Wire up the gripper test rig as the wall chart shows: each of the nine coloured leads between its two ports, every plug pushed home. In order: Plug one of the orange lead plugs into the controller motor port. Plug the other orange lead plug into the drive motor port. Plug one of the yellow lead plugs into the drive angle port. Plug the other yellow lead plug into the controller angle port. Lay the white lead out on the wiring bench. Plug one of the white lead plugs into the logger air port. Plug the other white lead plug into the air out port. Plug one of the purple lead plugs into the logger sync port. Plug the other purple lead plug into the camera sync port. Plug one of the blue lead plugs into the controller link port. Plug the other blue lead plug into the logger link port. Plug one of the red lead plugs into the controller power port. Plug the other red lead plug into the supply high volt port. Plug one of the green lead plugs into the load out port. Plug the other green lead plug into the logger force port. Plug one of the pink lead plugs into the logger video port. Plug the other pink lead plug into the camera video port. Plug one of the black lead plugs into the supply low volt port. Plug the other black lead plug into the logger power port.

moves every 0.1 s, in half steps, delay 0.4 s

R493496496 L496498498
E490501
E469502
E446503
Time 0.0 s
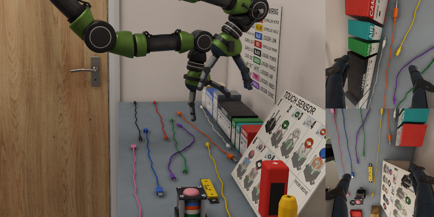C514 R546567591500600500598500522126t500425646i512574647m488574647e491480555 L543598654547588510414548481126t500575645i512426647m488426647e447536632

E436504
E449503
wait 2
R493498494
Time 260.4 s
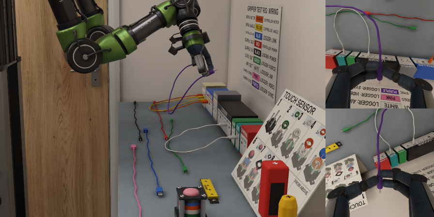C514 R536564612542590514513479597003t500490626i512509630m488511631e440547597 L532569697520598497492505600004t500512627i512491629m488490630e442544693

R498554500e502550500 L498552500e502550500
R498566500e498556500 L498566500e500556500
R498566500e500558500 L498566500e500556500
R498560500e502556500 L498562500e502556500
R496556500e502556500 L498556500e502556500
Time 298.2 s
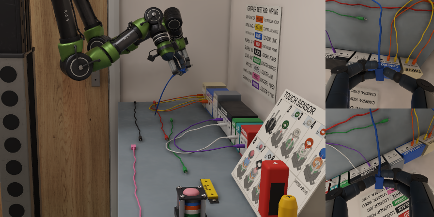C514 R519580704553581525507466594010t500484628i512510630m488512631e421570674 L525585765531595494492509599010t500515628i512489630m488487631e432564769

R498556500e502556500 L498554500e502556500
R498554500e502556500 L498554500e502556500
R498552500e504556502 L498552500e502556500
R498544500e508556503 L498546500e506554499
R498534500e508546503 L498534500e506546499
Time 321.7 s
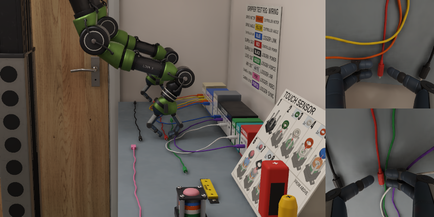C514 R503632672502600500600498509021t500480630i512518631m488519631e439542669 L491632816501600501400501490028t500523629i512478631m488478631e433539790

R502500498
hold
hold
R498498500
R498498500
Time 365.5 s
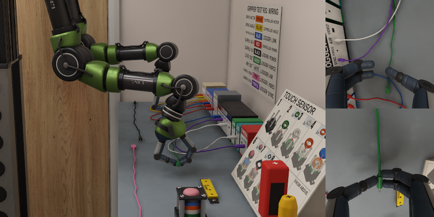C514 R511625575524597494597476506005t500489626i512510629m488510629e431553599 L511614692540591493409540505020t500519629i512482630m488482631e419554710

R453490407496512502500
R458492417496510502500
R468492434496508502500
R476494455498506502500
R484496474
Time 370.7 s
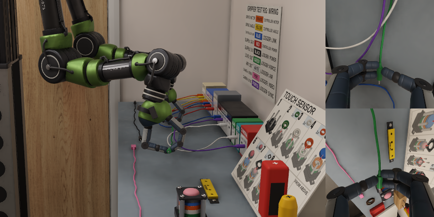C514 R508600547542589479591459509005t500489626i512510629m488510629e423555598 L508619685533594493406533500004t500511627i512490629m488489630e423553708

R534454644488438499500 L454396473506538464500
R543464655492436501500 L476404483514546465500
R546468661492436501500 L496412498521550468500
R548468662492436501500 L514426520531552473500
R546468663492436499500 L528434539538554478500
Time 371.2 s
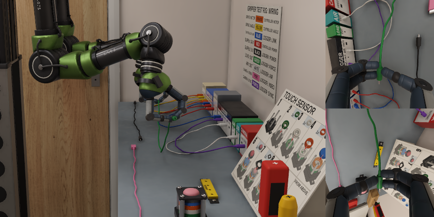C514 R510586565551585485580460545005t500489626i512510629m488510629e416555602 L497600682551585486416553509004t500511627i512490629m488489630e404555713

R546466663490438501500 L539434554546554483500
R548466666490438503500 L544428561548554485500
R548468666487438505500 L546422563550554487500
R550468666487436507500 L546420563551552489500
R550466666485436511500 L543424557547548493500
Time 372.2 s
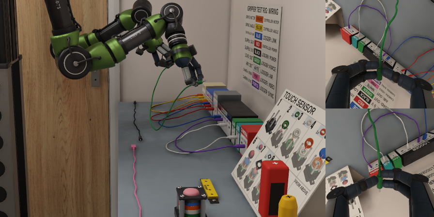C514 R531573633543589516513477596005t500489626i512510629m488510629e435552612 L509568697560578483467543584004t500511627i512490629m488489630e407555712

R508490537 Lt500491495i500509495
R502494516498492502500
L498498498
hold
hold
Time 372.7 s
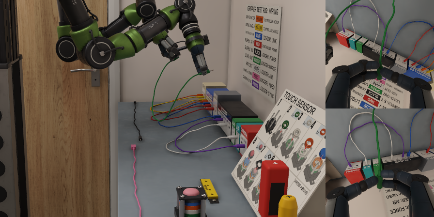C514 R536569652531594516491486599005t500489626i512510629m488510629e446547622 L511564700557581486475533591002t500510626i512491630m488490630e411555711

hold
hold
R496504500 L498504500
R496514500e502514500 L496514500e502516500
R496530500e502530502 L496530500e502532500
R498546500e504546500 L496546500e502548500
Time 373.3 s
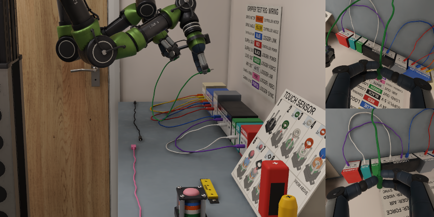C514 R537569653530594516488487598005t500489626i512510629m488510629e448546623 L512564700557581486475533591002t500510626i512491630m488490630e411555711

R498560500e502554500 L498560500e500554500
R500566498e500556500 L500566500e498556502
R498564498e500556500 L498564500e498556502
R498558498e502556500 L498558500e500556500
R496556500e502556500 L496556498e502556500
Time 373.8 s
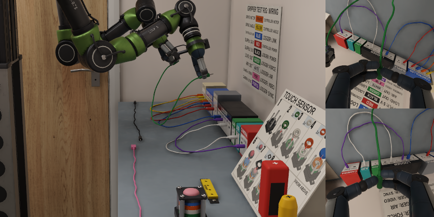C514 R536574654530594516489487598005t500489626i512510629m488510629e447550623 L511569700557581486475533591002t500510626i512491630m488490630e411559711

R496554500e502556502 L498554498e502556500
R498554500e502554502 L498554500e502556500
R498554500e504554502 L498554500e502556500
R498552500e504554502 L498552500e504556500
R498552500e504554502 L498552500e504556498
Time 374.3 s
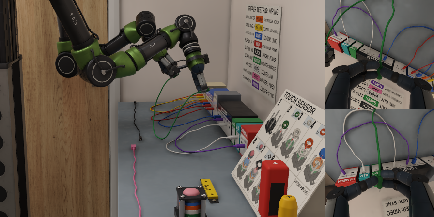C514 R537587653530594516489487598005t500489626i512510629m488510629e447562623 L511582700557581486475533591002t500510626i512491630m488490630e410570711

R498552498e504554502 L498552500e504556498
R498554498e502554500 L498554500e502556500
R498550498e504554502 L498550500e504556498
R498540500e506550503 L498540498e508552499
Re506534503 Le508536499
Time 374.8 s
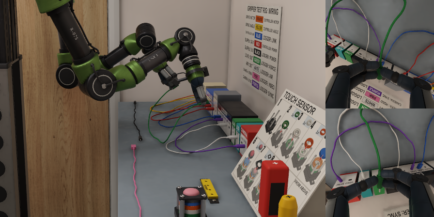C514 R537598654530594516489487598005t500489626i512510629m488510629e447573623 L511593700557581486475533591002t500510626i512491630m488490630e410581711

R498510500 L498510498
hold
hold
R500500498502498504500 L498502496499500494500
R504500498503494508500 L501502492495500487500
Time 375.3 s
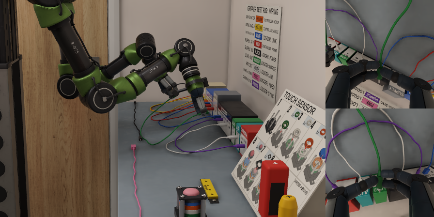C514 R537606653530594516489487598005t500489626i512510629m488510629e447583623 L512601700557581486475533591002t500510626i512491630m488490630e411591711

R512502497505488515500 L506502484492502477500
R520510498504484521500 L510502477489502469500
R530524499503482528500 L518502464489502473500
R536538500501484530500 L525500452489502485500
R540554502497488530500 L532500445494504503500
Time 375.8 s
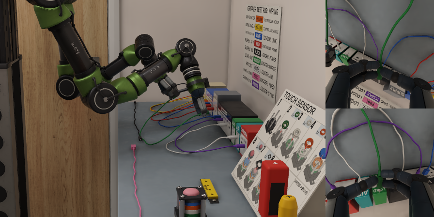C514 R537606653527595518487485598005t500489626i512510629m488510629e448583623 L512601699560579485476535591002t500510626i512491630m488490630e410592711

R542566502495492526500 L536498445498504520500
R542566502494496521500 L529498453501504526500
R538558502494500516500 L522496466502504524500
R534540501 L510496479
R528526503498500504500
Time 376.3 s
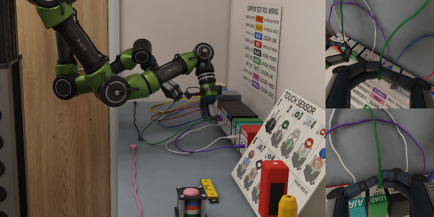C514 R543613654507598520480482596005t500489626i512510629m488510629e458578624 L517601692568571480482543589002t500510626i512491630m488490630e407592712

R520514502
R514506501
R508502501
hold
hold
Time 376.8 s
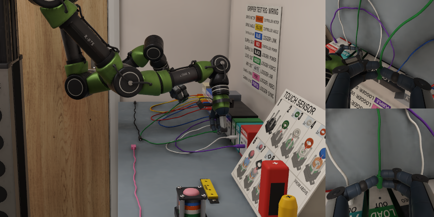C514 R551623654498598517481483597005t500489626i512510629m488510629e468571627 L520601686558579479479540589002t500510626i512491630m488490630e419591707

hold
R498498500
hold
hold
hold
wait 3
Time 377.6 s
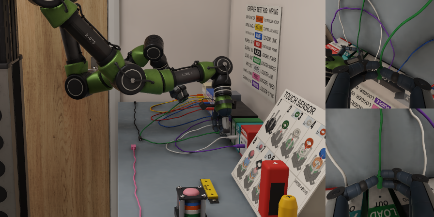C514 R552624654498599517481483597005t500489626i512510629m488510629e470569628 L520601686558579479479540589002t500510626i512491630m488490630e419591707

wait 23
R500498500
R504498500
R508498501
R512496501
R514496501500498498500
R512496501
R512498501
R512498501
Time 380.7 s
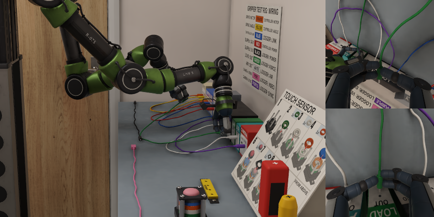C514 R553624654498599517481483597005t500489626i512510629m488510629e471568628 L520601686558579479479540589002t500510626i512491630m488490630e419591707

R514498501
R514496501
R516496502
R518498500
R518496500
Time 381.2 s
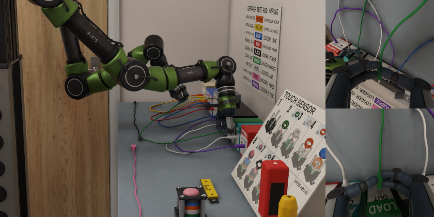C514 R556624655498599517480483596005t500489626i512510629m488510629e473566629 L520601686558579479479540589002t500510626i512491630m488490630e419591707

R520496500
R520496502
R518496500
hold
hold
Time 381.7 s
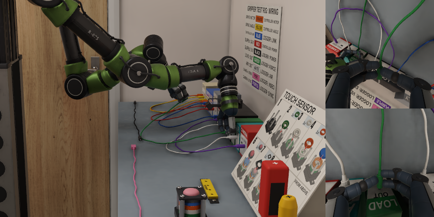C514 R558624655498599517480483596005t500489626i512510629m488510629e476563630 L520601686558579479479540589002t500510626i512491630m488490630e419591707

hold
R504498500
R496498500
R494498499
R492500499
hold
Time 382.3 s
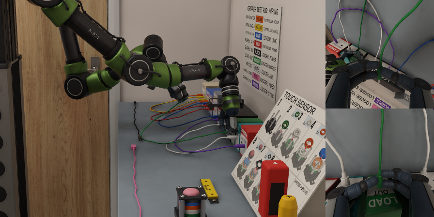C514 R559624655498599517480483596004t500489626i512511629m488510630e477562630 L520601686558579479479540589002t500510626i512491630m488490630e420591707

hold
hold
hold
R492494499i500491496
R490488499t500506497i500495497m500494497
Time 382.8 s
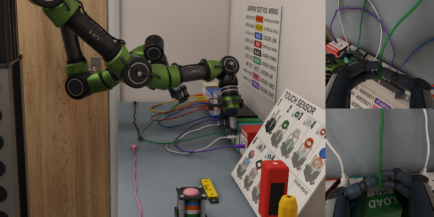C514 R559624655499599517480483596004t500489626i512510629m488510630e476564629 L520601686558579479479540589002t500510626i512491630m488490630e419591707

R478476498t500498501i500502500m500502500
R462462494t500493503i500507501m500507501
R445452482500504498500t500492503i500509502m500508501 L504500500502504504500
R435450467501506494500i500506502m500506501 L514504501505510509500
R432456441501512490500i500503501 L534508503510518517500
R436464413502518484500 L548512503514528525500
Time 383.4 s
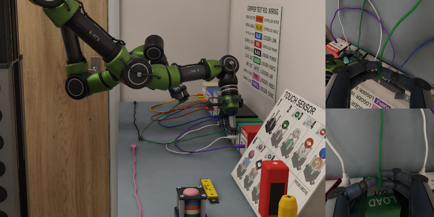C514 R558623655498599517480483596004t500489626i512510629m488510630e475564629 L521601686558579479479540589002t500510626i512491630m488490630e419591707

R447470384500524480500 L562516504517536534500
R460476361498530478500 L568520505518540540500
R467478348496534478500 L568530505516536542500
R471480344496536479500 L564538506514530542500
R473480345494536481500 L556552506510520539500
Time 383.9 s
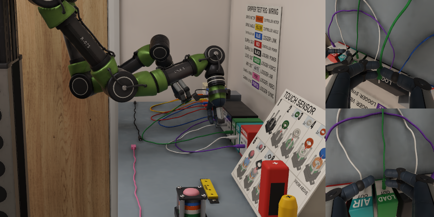C514 R545613645506598518486483598019t500481629i512518631m488517631e460578621 L525603686547585478485533593002t500510626i512491630m488490630e430588705

R475480347492536483500 L550562507509512535500
R478482359491534487500 L548564507507506529500
R480484375491530491500 L544560504508502525500
R484488404492524495500 L542544504504500517500
R489490433494518497500 L534530503503500510500
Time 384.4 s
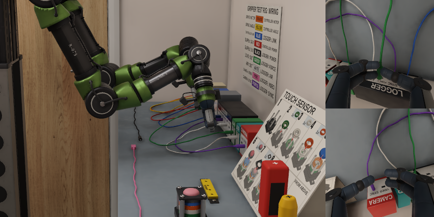C514 R540609618523597513504486599019t500481629i512518631m488518631e450585611 L537610687519596479498522598002t500510626i512491630m488490630e447580702

R492494463 L526516505
L516508504
L508502503
hold
hold
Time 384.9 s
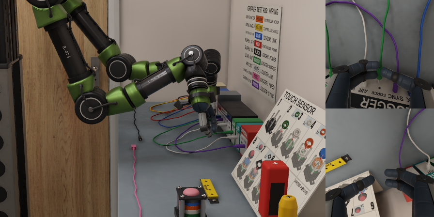C514 R537607595530595503522490597019t500481629i512518631m488518631e445587605 L546621688502598483497517598002t500510626i512491630m488490630e461571700

R498498500
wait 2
L500500502
L502500502500498500500
L506500503
L508498501
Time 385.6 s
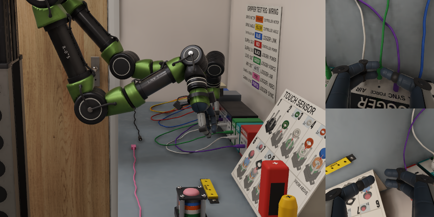C514 R537606592530595502524490597019t500481629i512518631m488518631e445587605 L548622688502599483497517598002t500510626i512491630m488490630e463569699

L510498501
L510498501
L510498501
hold
L504500502
L504498502i500508496m500510494
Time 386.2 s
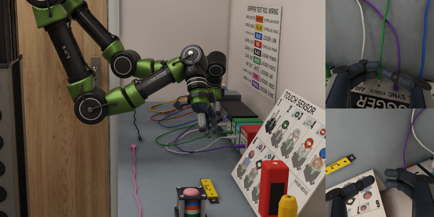C514 R537606592530595502524490597019t500481629i512518631m488518631e445587605 L550623688502599483496517598002t500510626i512491630m488490630e465568699

L504498502
L504498500
hold
L504498500
hold
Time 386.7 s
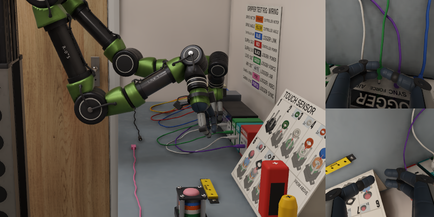C514 R537606592530595502524490597019t500481629i512518631m488518631e445587605 L551623689502599483496517598002t500510626i512491630m488490630e466566699

L504496502
hold
hold
L498498502
hold
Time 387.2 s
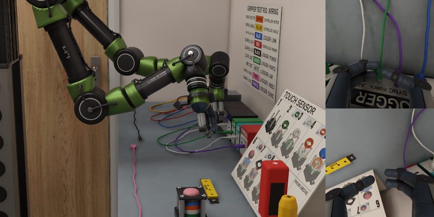C514 R537606592530595502524490597019t500481629i512518631m488518631e445587605 L552623689502599483496517598002t500510626i512491630m488490630e467565699

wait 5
L500498502500498500500
L504498502
L508496503
L512496501
L516496502500498498500
L516496502
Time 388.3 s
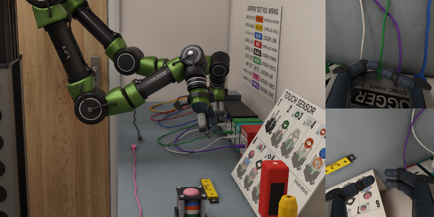C514 R537606592531595502524490597019t500481629i512518631m488518631e445587605 L553623689501599483495517598002t500509626i512491630m488490630e468565699

L518496504
L518494504498498498500
L520496504
hold
hold
